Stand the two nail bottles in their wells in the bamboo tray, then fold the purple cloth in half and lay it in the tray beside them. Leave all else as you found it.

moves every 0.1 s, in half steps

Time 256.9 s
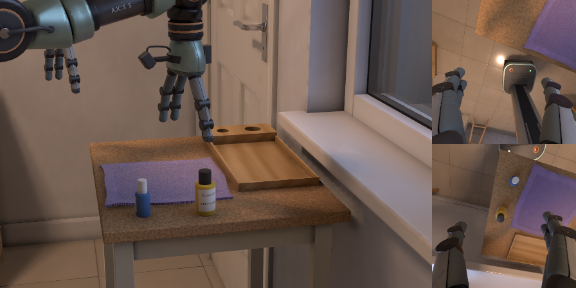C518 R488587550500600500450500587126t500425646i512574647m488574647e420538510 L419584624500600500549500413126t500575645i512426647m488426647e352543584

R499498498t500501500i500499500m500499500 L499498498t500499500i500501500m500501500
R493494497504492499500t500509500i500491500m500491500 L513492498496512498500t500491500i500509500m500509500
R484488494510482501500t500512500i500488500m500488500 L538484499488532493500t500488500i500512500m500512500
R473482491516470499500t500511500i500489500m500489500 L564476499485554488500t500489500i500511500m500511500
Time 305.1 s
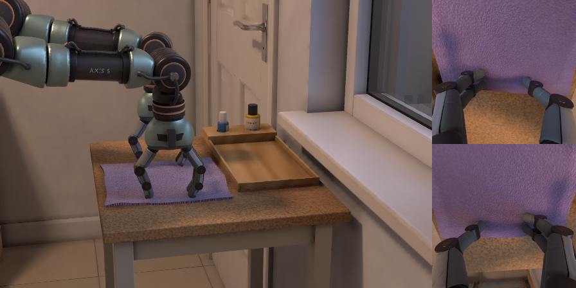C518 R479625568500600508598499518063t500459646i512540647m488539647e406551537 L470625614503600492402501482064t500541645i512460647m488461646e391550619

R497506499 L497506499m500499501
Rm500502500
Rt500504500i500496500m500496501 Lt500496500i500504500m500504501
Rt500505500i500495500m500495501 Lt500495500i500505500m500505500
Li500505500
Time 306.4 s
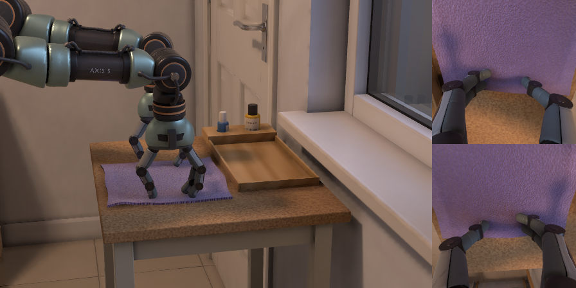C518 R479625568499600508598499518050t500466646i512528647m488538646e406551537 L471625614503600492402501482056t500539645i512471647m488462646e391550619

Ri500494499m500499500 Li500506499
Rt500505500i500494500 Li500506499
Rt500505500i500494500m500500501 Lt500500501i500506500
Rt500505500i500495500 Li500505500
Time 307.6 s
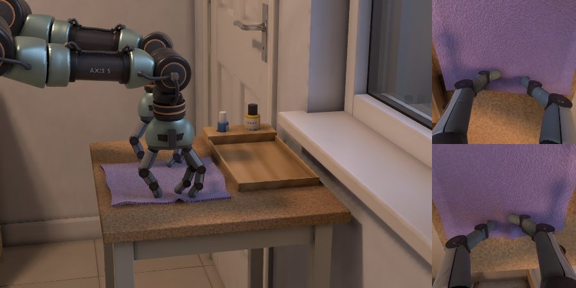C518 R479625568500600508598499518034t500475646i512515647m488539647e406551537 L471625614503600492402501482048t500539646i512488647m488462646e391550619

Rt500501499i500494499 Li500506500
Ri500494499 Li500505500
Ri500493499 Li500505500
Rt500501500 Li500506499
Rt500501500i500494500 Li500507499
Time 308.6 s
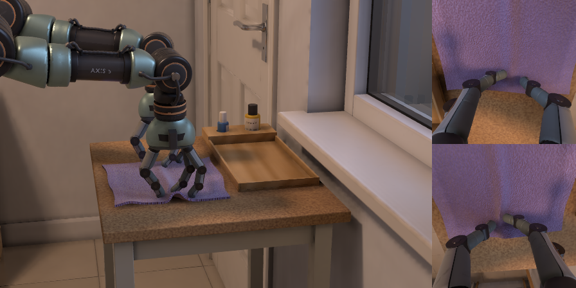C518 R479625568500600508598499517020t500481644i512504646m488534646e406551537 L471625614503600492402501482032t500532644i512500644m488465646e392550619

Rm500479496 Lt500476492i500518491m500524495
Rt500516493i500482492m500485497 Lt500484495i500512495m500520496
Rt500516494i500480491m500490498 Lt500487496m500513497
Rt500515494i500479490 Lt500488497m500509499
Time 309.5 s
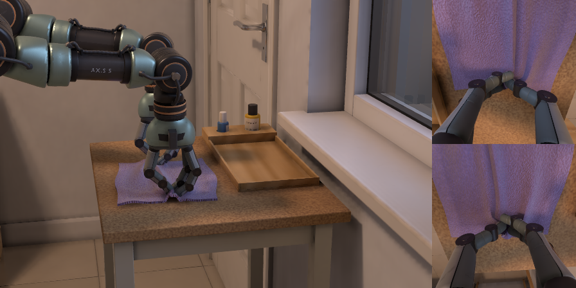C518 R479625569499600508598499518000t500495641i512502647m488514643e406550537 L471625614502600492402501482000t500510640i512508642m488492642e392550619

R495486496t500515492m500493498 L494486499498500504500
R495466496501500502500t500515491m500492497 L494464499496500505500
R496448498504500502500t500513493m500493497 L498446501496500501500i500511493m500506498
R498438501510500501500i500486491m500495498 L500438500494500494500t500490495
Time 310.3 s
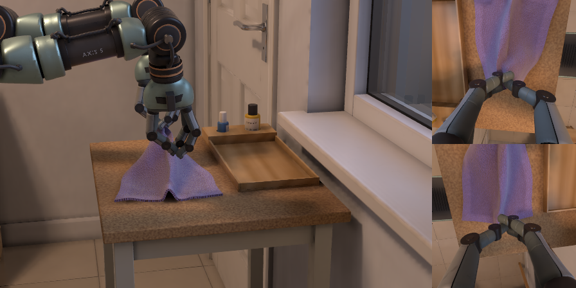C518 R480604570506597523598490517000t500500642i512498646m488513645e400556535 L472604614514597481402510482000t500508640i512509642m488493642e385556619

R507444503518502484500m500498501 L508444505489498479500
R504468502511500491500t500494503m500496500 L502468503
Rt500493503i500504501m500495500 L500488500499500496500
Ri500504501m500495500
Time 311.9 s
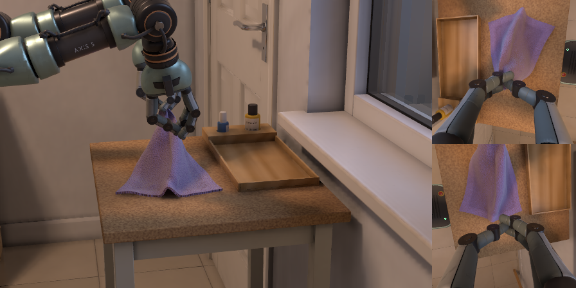C518 R482596570513594531597481515000t500499640i512500645m488508646e398558534 L474596615524594476404519480000t500508640i512509642m488493642e382558620

hold
hold
Rt500494502i500506502
Rt500502499i500498499m500496499
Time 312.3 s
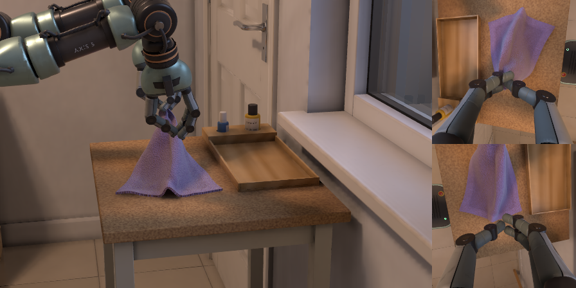C518 R482596570513594531597481515000t500493642i512506648m488507646e398558534 L474596615524594476404519480000t500508640i512509642m488493642e382558620

Rt500514493i500489494m500489495
R497508502498500504500t500512495i500490495m500492496
R492530505494502513500t500493501i500508500m500507500
R488550510489506519500t500473504i500527502m500522502
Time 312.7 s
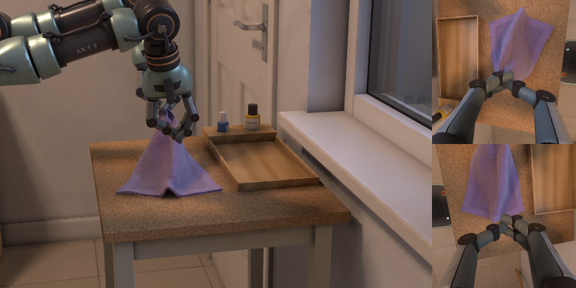C518 R481600571509595529598486515000t500497640i512504646m488505644e400557534 L474596615524594476404519480000t500508640i512509642m488493642e382558620

R487566516483508521500t500464504i500532502m500527502
R485568514481508519500i500526501m500525502
R488560508486504512500t500486501
R492550503493502504500 L497496499
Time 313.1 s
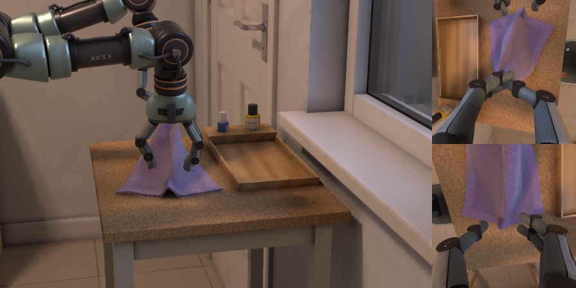C518 R479614573497598517599501511053t500463645i512534648m488532647e405552538 L474596615524594476404519480000t500508640i512509642m488493642e382558620

R496540501
R497534499499502498500t500501500i500500499
R497530499497500495500
R497522499
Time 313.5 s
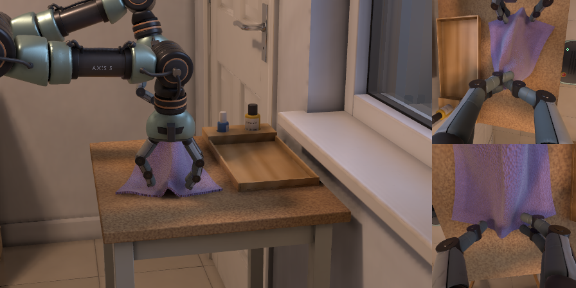C518 R478623573498599515600501510055t500463645i512536647m488535647e406551538 L474596615524594476404519480000t500508640i512509642m488493642e382558620

R497510499i500499500
hold
R497498499
hold
Rt500505501i500495500m500495500
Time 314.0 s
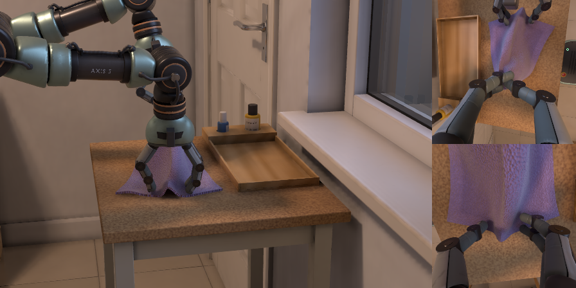C518 R478625574498599515599500510054t500463645i512535647m488535647e406551538 L474596615524594476404519480000t500508640i512509642m488493642e382558620

hold
Rt500505500i500495500m500495500
Rt500505500i500495500m500495500
Rt500505500i500495500m500495500
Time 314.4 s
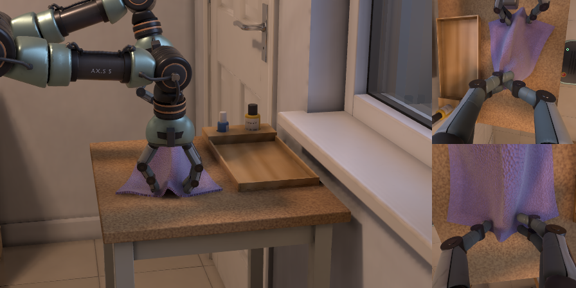C518 R478625574498599515599500510042t500470646i512529647m488530647e406551538 L474596615524594476404519480000t500508640i512509642m488493642e382558620

Rt500505500i500495500m500494500
Rt500505500i500495500m500494500
Rt500505500i500495500m500494500
Rt500505500i500495500m500494500
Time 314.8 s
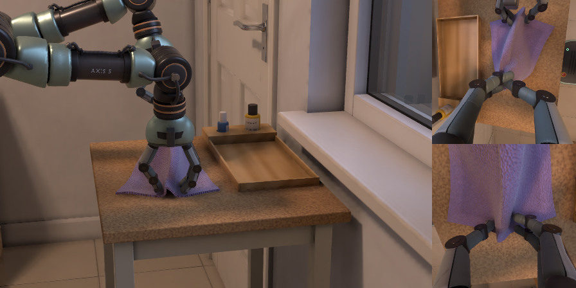C518 R478625574498599515599500510031t500476646i512523647m488524647e406551538 L474596615524594476404519480000t500508640i512509642m488493642e382558620

Rt500505500i500494500m500494500
Rt500505500i500494500m500494500
Rt500505500i500494500m500494500
Rt500505500i500494500m500493499
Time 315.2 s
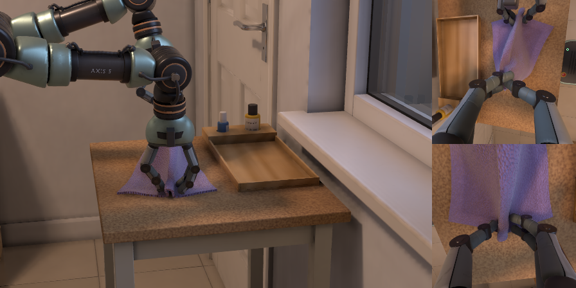C518 R478625574498599515599500510019t500482646i512517647m488519647e406551538 L474596615524594476404519480000t500508640i512509642m488493642e382558620

Rt500505500i500494500m500493499
Rt500505500i500494500m500493500
Rt500505500i500494500m500494500
Rt500505500i500494500m500494500
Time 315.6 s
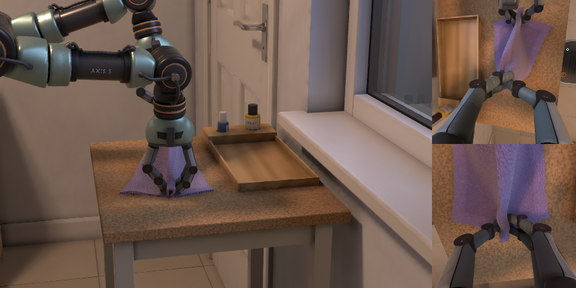C518 R478625574498599515599500510007t500487646i512510647m488513647e406551538 L474596615524594476404519480000t500508640i512509642m488493642e382558620

Rt500506499i500494499m500493499
Rt500506499i500493499m500493499
Rt500504499i500493499m500492499
Rt500502499i500492499m500497499
Rt500506498i500494498m500494498
Rt500517493i500487494m500486494
Rt500526486i500480489m500479490
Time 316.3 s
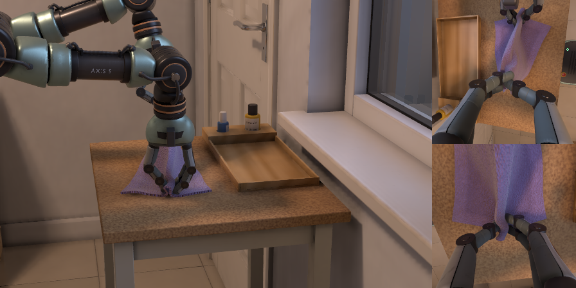C518 R478625574498599515599500510002t500488646i512507648m488509648e406551538 L474596615524594476404519480000t500508640i512509642m488493642e382558620

Rt500529483i500477487m500476488
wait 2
R499480496505500497500
R501460494511498495500
R503448493513496494500
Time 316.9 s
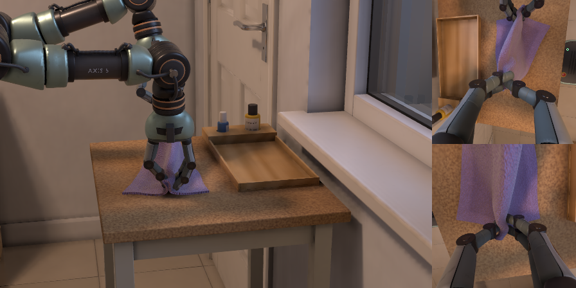C518 R479621573500598519599498511001t500489646i512506648m488509647e403553537 L474596615524594476404519480000t500508640i512509642m488493642e382558620

R503446493512496492500
R503444493512498490500
R504442495512496490500
R504440495512496490500
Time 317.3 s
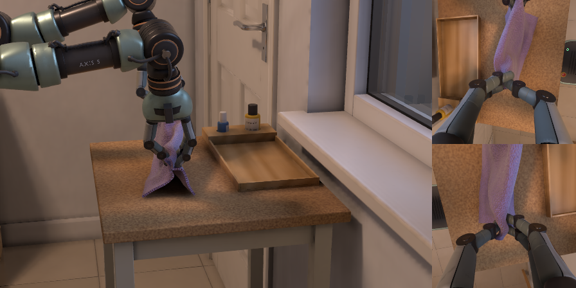C518 R480609572506596528599490513001t500489646i512506648m488509648e399557534 L474596615524594476404519480000t500508640i512509642m488493642e382558620

R504442495511496488500
R504444495508498487500
R501454497506498487500
R500472500
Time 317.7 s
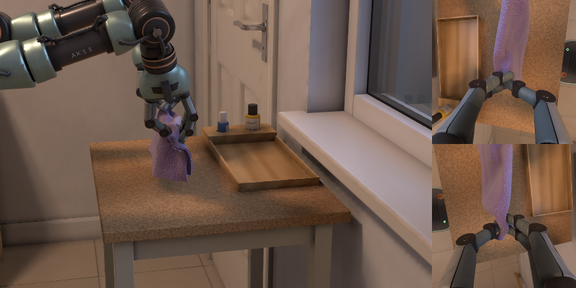C518 R481597571515593534597479514001t500489646i512507648m488509648e396560533 L474596615524594476404519480000t500508640i512509642m488493642e382558620

hold
hold
hold
hold
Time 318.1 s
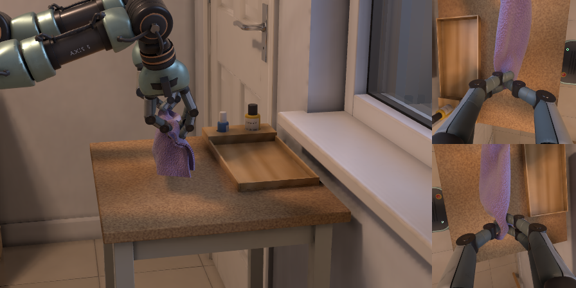C518 R481596572516593534597479514001t500489646i512507648m488509648e397559533 L474596615524594476404519480000t500508640i512509642m488493642e382558620

hold
hold
hold
hold
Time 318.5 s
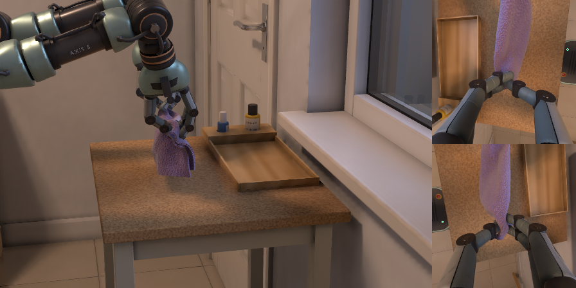C518 R481596572516593534597479514001t500489646i512507648m488509648e397559533 L474596615524594476404519480000t500508640i512509642m488493642e382558620

B502501500
B511507500
B525515500
B536523500
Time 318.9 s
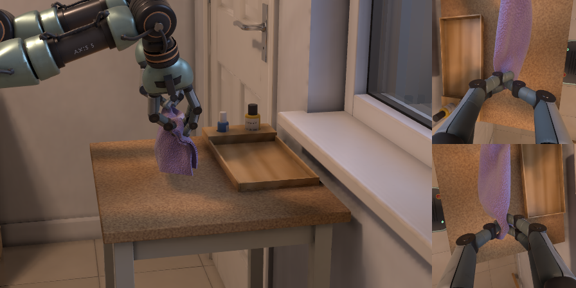C518 R484596574516592535597478514001t500489646i512507648m488509648e401559537 L477595618524594476404520480000t500508640i512509642m488493642e387558624

B542527500
B542526500
B535521500
R490492492 B522514500
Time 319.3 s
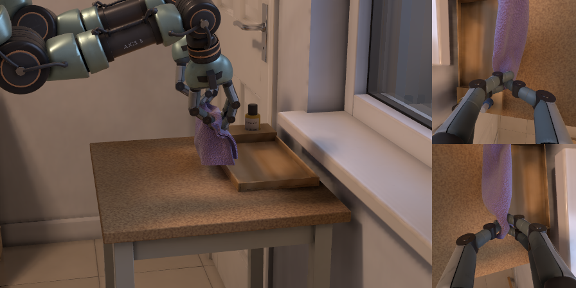C518 R502597591515593534597479514001t500489646i512507648m488509648e416559551 L495597634523594475404518480000t500508640i512509642m488493642e402558638

hold
hold
hold
hold
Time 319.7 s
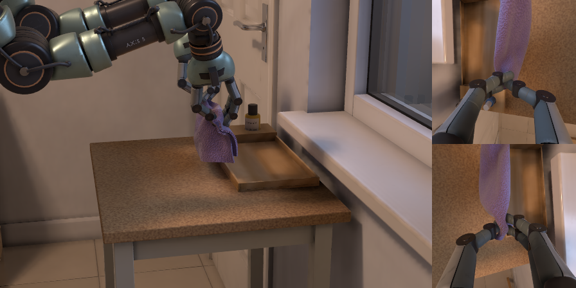C518 R502596590516592535597478514001t500489646i512507648m488509648e417560553 L494596634524594476404519480000t500508640i512509642m488493642e403559639

hold
hold
hold
hold
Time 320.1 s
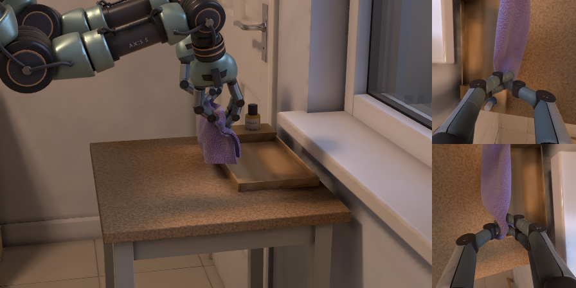C518 R503597591515593534597479514001t500489646i512507648m488509648e418559553 L495597635523594476404519480000t500508640i512509642m488493642e404558640

hold
hold
hold
hold
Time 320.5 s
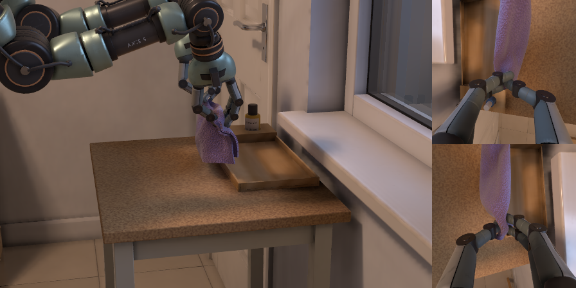C518 R502596591516593534597479514001t500489646i512507648m488509648e418559553 L495596634524594476404519480000t500508640i512509642m488493642e404558640

hold
hold
hold
R486516493503498501500 L489504498491498497500
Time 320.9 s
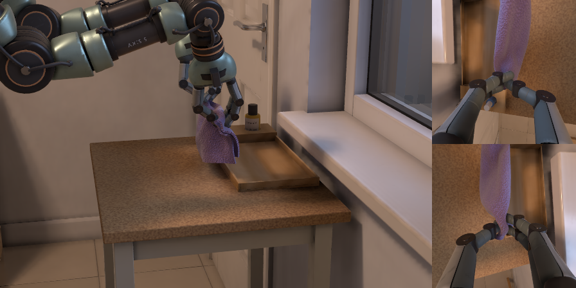C518 R503596591516593534597479514001t500489646i512507648m488509648e418559553 L495596634524594476404519480000t500508640i512509642m488493642e404558640

R475538488505494504500 L484514494484498494500
R477546486504494499500 L487520494485496488500
R491546489503496493500 L498524497490494485500
R520532501500500486500 L520524501499494484500
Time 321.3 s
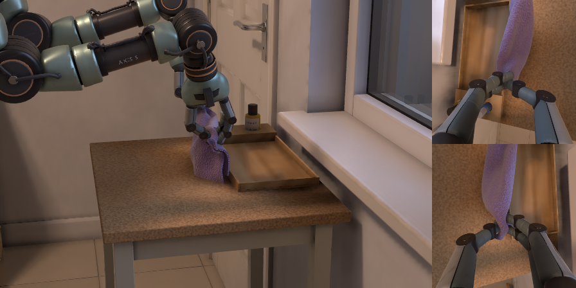C518 R499606588515591538596477517001t500489646i512507648m488509648e413563549 L493601633532589468406524475000t500508640i512509642m488493642e397563641

R547520510497504481500 L540524507505496482500
R558516515497504478500 L550524511510496482500
R554518513499504477500 L548528512510494482500
R548516512501506476500 L546528508511494481500
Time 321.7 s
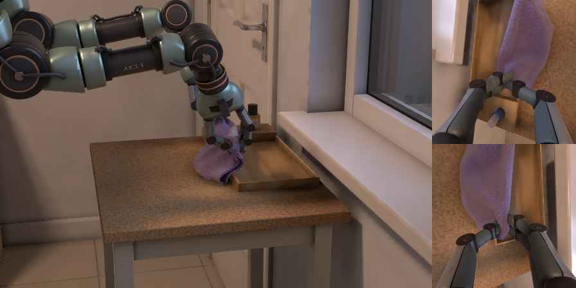C518 R511611591530588536592463515001t500490646i512507648m488509648e416561550 L504607636544586474411537473000t500508639i512508642m488493642e399562642

R544516509500506474500 L546528508513494480500
R543518510498504475500 L543526508514494481500
R540518510496504479500 L539526508513494484500
R534516509494504483500 L536524508516494487500
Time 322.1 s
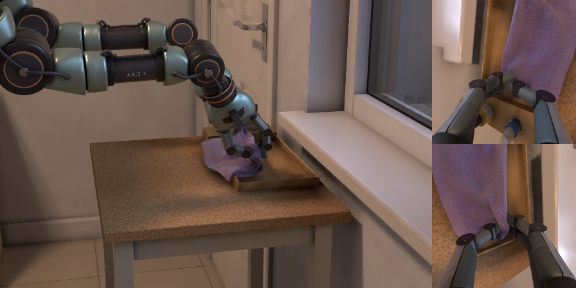C518 R521615593546582533585448512001t500490645i512507648m488509648e418560552 L514613638556581484418551474000t500508639i512508642m488493642e402560641

R532516508492506484500 L532522505517494489500
R529514508492506484500 L528518503517494489500
R526514507493504486500 L525518505517494489500
R526514507492506484500 L525516505517492489500
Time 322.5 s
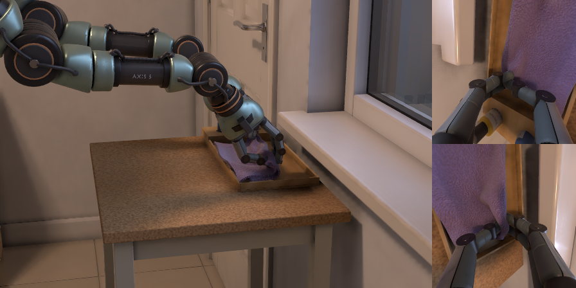C518 R529619595556578527579439512001t500490645i512507648m488509648e421556554 L521618639563578497424561478000t500507639i512508642m488494642e406556639

R522512505489506483500 L521514503518492491500
R512506504 L512508500512496492500t500491496
L502500499m500502499
R497496499499500498500 Lt500509506i500492504m500492506
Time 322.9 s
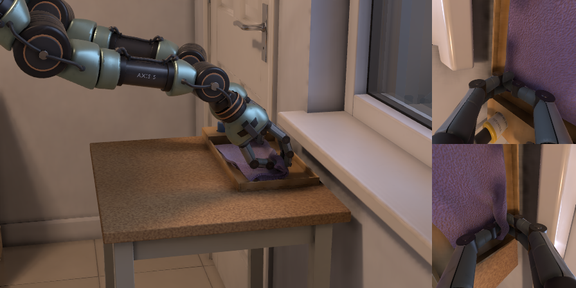C518 R532621596562575521574434513001t500490645i512507648m488509648e424553556 L525621640567574505428566481000t500507640i512508642m488497640e409553638

Lt500507506i500489504m500493506
Lt500505505i500489504m500495505
L498498501t500501503i500495502m500501502
Lt500497501i500500501m500504501
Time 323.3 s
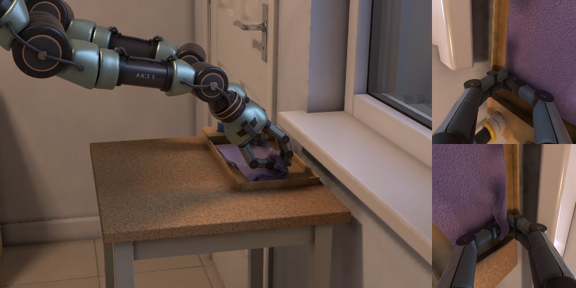C518 R532621596563575521574434514001t500490645i512507648m488509648e424554556 L525620640567574505428566481000t500512645i512498646m488491647e409553638

Lt500495500m500505500
Lt500495500m500506500
Lt500495500m500506500
Lt500494500
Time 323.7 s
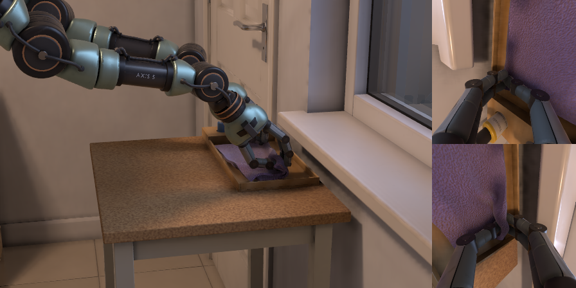C518 R532620596563575521574434514001t500490645i512507648m488509648e424554556 L525620640567574505428566481000t500508646i512498647m488497647e409553638

R504498499501500497500 L504498502502500499500t500494499
R509498499 L507498503503498498500t500492496i500506497m500507497
Lt500483490i500514492m500515492
Lt500475484i500521488m500521488
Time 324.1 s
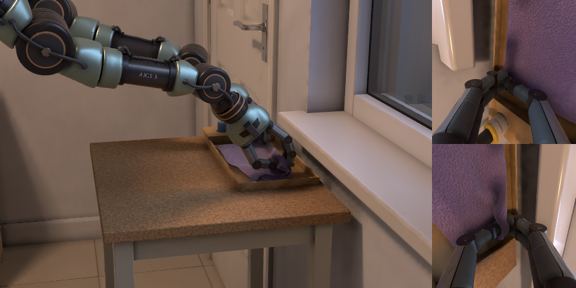C518 R534621596564574521573433514001t500490645i512507648m488509648e425552556 L526621640567574507428567481000t500505645i512499647m488499647e411552638

Lt500475484i500521488m500521488
hold
hold
R496494498506498506500t500525486i500479488m500479488 L497494502492504505500t500479487i500517490m500517490
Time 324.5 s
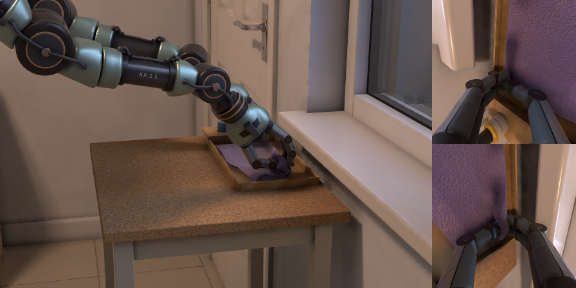C518 R534621596564574521573433514001t500490645i512507648m488509648e425552556 L526621640567574507428567481000t500502644i512501646m488501646e411552638

R495490496509496511500t500512493i500491494m500490494 L495488503480506510500t500493494i500504496m500503496
R492482495509494511500t500494499i500508498m500507498 L489482502480506510500t500513500i500486500m500486500
R485474495509494511500t500485500i500516499m500514499 L483474496484506508500t500522501i500480500m500481500
R471462492507496507500t500483501i500517499m500515499 L472462494488506503500i500483501m500484501
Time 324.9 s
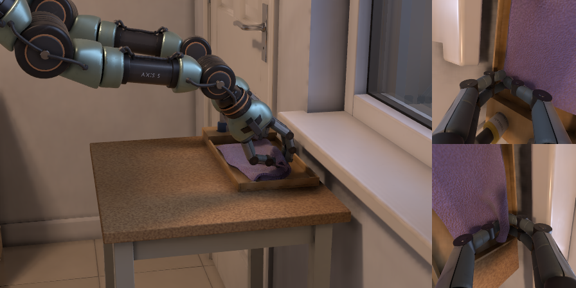C518 R532618595556577529578439512011t500485644i512513646m488514646e425554554 L524618640562578494423559476004t500512644i512491645m488491646e410553641

R459450488506498506500i500513500m500511500 L460450493491504501500i500485501m500485501
R449442481507496510500t500496500i500505500m500505500 L443444497487504506500
R444440472505496516500m500501500 L432440502482508509500
R438440467506494520500t500501500i500499500 L423440507480510513500m500497500
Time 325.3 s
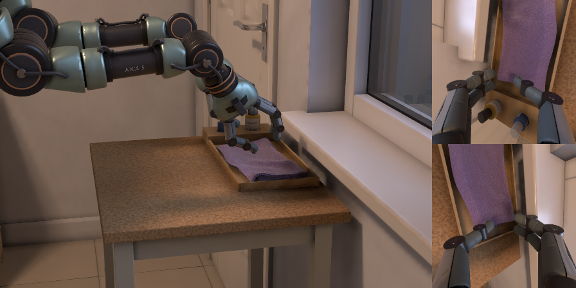C518 R522606591550580534582444511033t500474645i512525646m488525646e415561551 L513606639558580483420553474030t500525645i512477647m488477647e399561641

R435440463507494522500 L420440509477508515500
R437442462507494522500 L420442509480508513500
R437444465503496519500 L421444506488506510500
R448454472494500509500 L437454503503500508500
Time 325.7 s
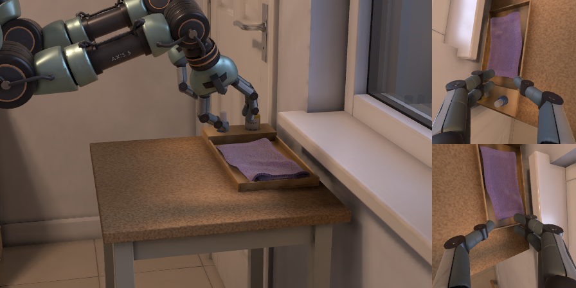C518 R508594584536585539589457512032t500475645i512524646m488524646e411565546 L496594640549581469414542472032t500525645i512476647m488476647e391567645

R460466478487502499500 L453466502514496503500
R478482488 L474482500
R492494495497502499500
L501498502
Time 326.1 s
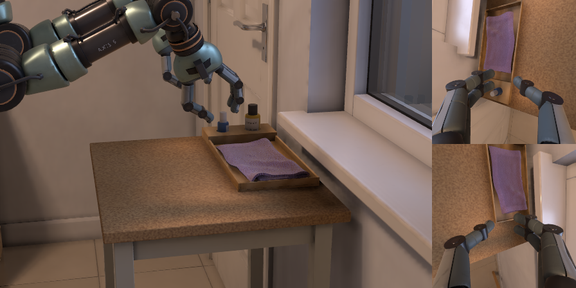C518 R502589581537587534589457514032t500475645i512524646m488524646e407567548 L489589641549584475414543473032t500525645i512476647m488476647e387568641

R501500502
hold
R497496499
hold
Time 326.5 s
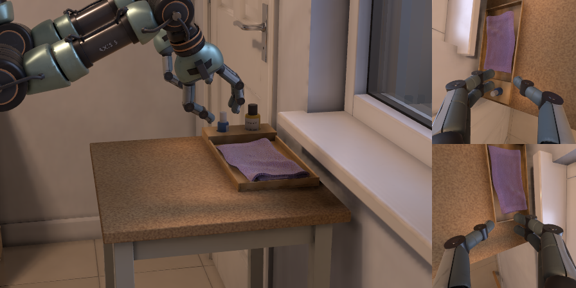C518 R502589581537587533589457513032t500475645i512524646m488524646e407566548 L489589641549584475414542473032t500525645i512476647m488476647e387568642

R497496499
hold
hold
hold
